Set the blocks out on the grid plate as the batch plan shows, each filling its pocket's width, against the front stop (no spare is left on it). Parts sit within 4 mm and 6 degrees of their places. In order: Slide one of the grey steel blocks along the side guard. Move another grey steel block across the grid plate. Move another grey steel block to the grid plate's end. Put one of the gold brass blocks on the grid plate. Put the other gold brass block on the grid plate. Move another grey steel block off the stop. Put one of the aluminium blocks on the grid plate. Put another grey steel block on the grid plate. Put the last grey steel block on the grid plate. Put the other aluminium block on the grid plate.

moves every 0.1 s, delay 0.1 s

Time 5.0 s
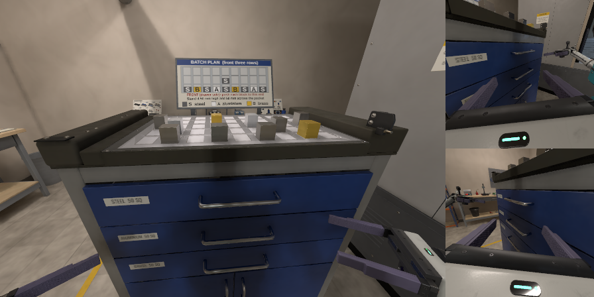C523 R573594315411510545546514587128e596612224 L440594289577507564564483425128e416618183 E474523

hold
R500497500 L500497500
R500490500e500491500 L500490500e500491500
R500484500e499482500 L500484500e501482500
R500483500e499480499 L500482500e501480499
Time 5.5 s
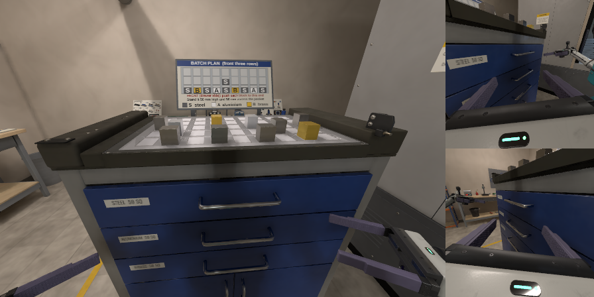C523 R573593316411510545546514587128e597613224 L440593289577507564564483425128e416619183 E474523

R500487500e499486499 L500487500e500485500
hold
L500499500
hold
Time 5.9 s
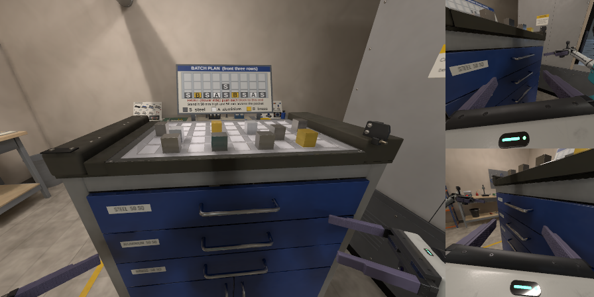C523 R573594316412510546547514587128e596612224 L440594289577507564564483425128e416618183 E474523

R500499500
hold
R498498499 L498498500
R489491498502497500500 L492492501497498503500
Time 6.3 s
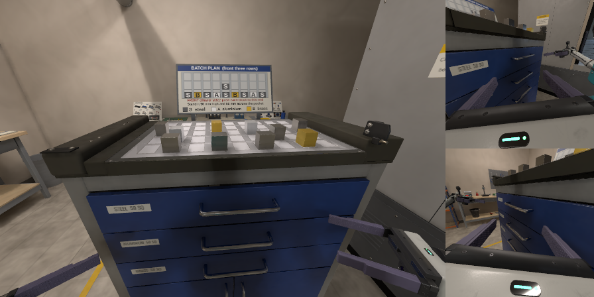C523 R573594316411510545546514587128e596612224 L440593289577507564564483425128e416618183 E474523

R478483498505493499497 L484484502493497506496
R468476496508489498500 L477474502489495508500
R461472494509487499495 L473466502488493509493
R458470492508487499500 L474461501488491509500
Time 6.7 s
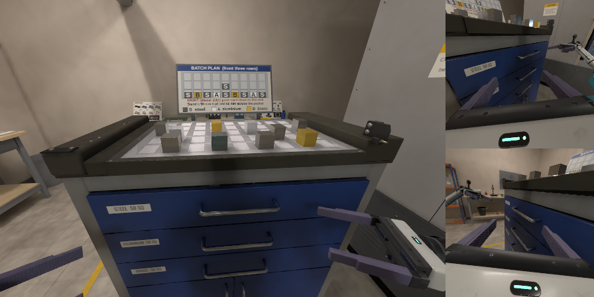C523 R562585314407508535535506593128e597613227 L432584290571522566570481431121e406612185 E474523

R458469491508487499497 L478457500488489509496e459461513
R459470490507487499500 L482455498489487508500
R459471490506487500497 L485453496491486507496
R459470491505488500500 L489453494492486506500
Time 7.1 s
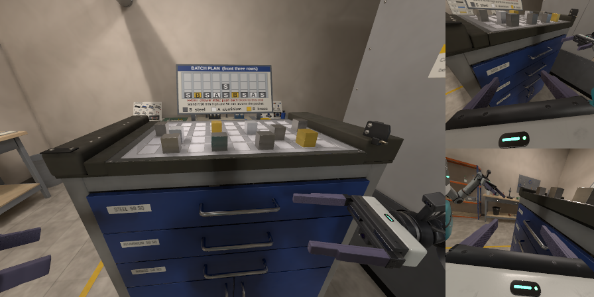C523 R543572310402507516516494599116e600613238 L422565289555543572583480449113e387595190 E474523

R460469493504489499496 L491454492493485505496
R462468497501490499500 L495456491494484504500e481451515
R463467501499492499496 L498457489494484504495e486452521
R465466506498494499500 L500460489495484504500
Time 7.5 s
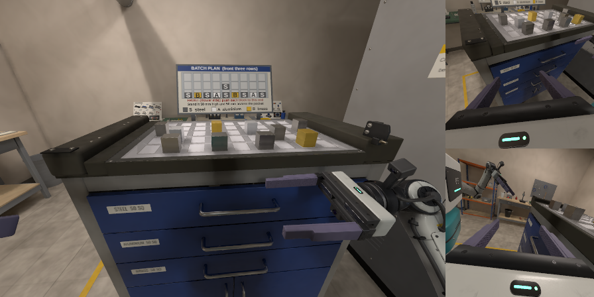C523 R525558307400509499498491600108e606608255 L419545286533555577594483472104e375572196 E474523

R466465509496496499496 L502463489496484505495
R467464512495498498500 L504467490496484506500e498446522
R468465513495500497496 L504470492497484506495e503445515
R472469512495502496500e516443534 L503476494498486506500e505453509
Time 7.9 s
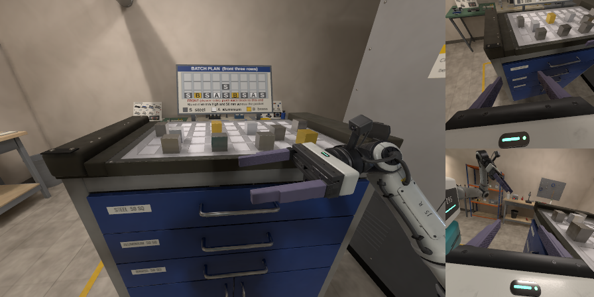C523 R511545310401512492492496600105e612592277 L420532281511562578599489495099e373550206 E474523

R476473511495502496500e514442523 L502482497499488505500e508462507
R479475510496503497496e512440514 L502485499500490505495e507468505
R483480510497504498500e506454510 L501489501500492504500e506476503
R488484509498504498500e496477513 L500493502500494502500e505483502
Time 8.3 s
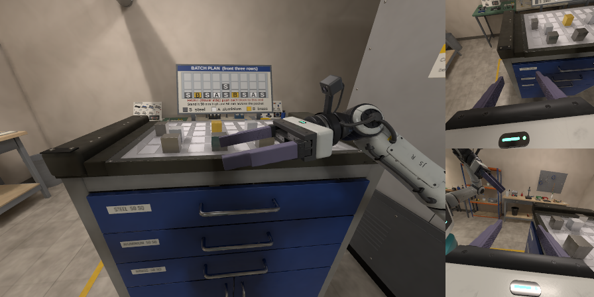C523 R499532315402519493494504600097e619565289 L421522280488564576599499516089e376531210 E474523

R489486508498504498500e486494519 L499495504500494502500e504486502
R488487507498503497500e480500523 L499495504501494502500e506485502
R487487506499503497496e477501525 L499494503501494502494e506486502
R484483508499506495500e469496530 L495495510502491502500e507484502
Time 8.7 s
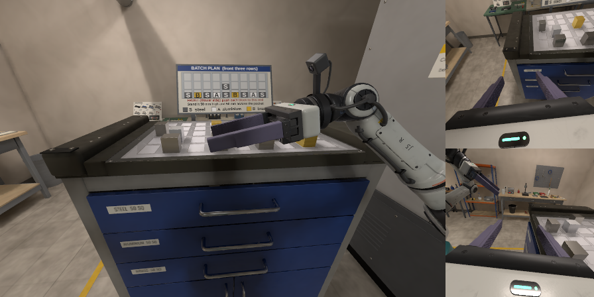C523 R495527317403523497498507600097e613559297 L420520281480563575597501525089e378524211 E474523

R480479512498510491500e458486536 L490496521503487502500e508482502
R480478516498513490496 L486499526504488501497e507485500
R485482517500514490500 L485502525505491500500e502493497
R494488516501515490496 L489503517505495499500e499499496
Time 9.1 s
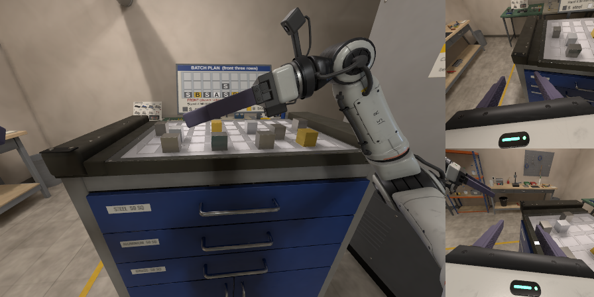C523 R486517323408536511515508598089e597553311 L416519290465560572590502543080e381516212 E474523

R503494517501515490500 L496501508e499500497
R511500518501515490497 L500500502
R518505518500515490500
R521508515500513492500
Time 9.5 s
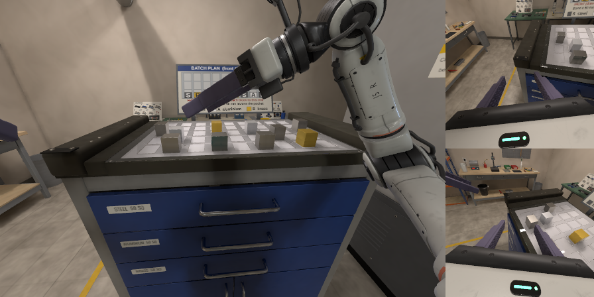C523 R487515330418549529535504594082e590541315 L414519294463557573589500545080e381516211 E474523

R521510511499510493500
R515509507499507495500 L500500500
R506504503
R501501500
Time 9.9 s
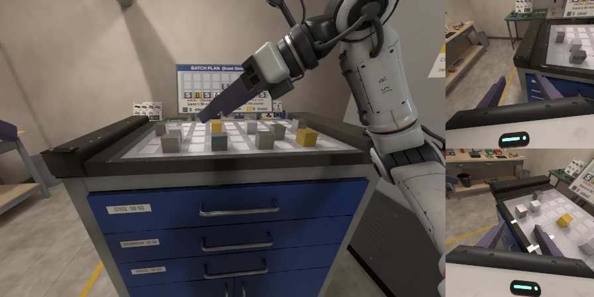C523 R495519335429557541550500587082e592538314 L414519294463557573589500545080e381516211 E474523

hold
hold
B501500497
B503500487
B507500472
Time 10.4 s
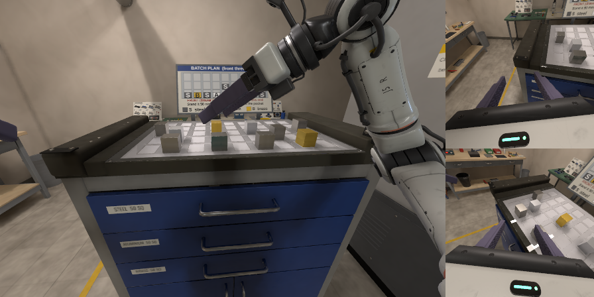C523 R495519335429557541550500586082e592538314 L414520294463557573589500545080e381516211 E474523

R501500501 B510500458
L501500502 B513499447
R501500501 L501500502 B515499438
B516499432
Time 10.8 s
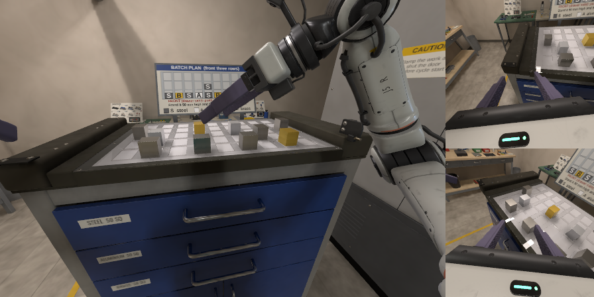C523 R496519335429557541550500586082e592538314 L414520294463557573589500545080e381516211 E474523

B517499429
R501500500 B517499430
L501500500 B516499433
B514499440
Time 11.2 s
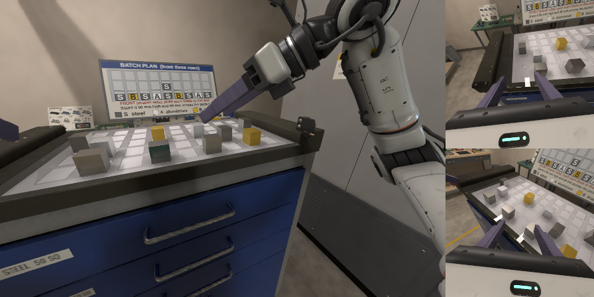C523 R496519335429557541550500586082e595538312 L414520294463557573589500545080e381516215 E474523

R500500499 B512499449
R499500499 B510500460
L499500499 B507500474
L498500498 B503500488
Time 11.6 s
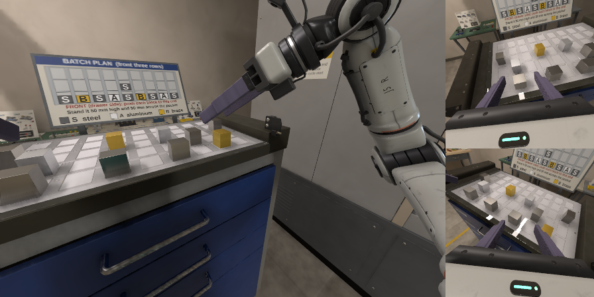C523 R496519335429557541550500587082e593538313 L414520294463557573589500545080e381516213 E474523

R498500499
hold
hold
hold
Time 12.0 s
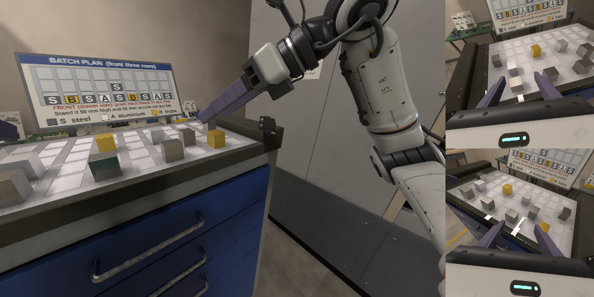C523 R495520335429557541550500587082e592538314 L414520294463557573589500545080e381516211 E474523

hold
hold
E501500
E514498
E542494
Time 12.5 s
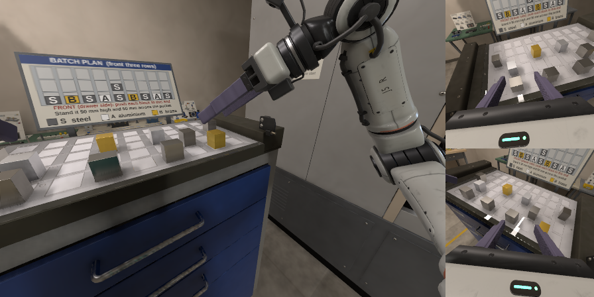C523 R495520335429557541550500586082e592538314 L414520294463557573589500545080e381516211 E474523

E572489
E591487
E589487
E566491
